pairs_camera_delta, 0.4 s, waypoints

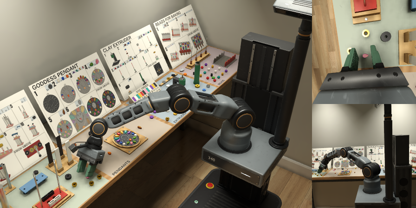R -285 271 1492, -31 95 6, -83 -31 46, 34. Base. Camera 1879, 0 -83 -56

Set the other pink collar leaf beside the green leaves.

position x=-1 y=+13 z=+9 grip=-8 | base forward=+0 left=+0 turn_left=+0.0
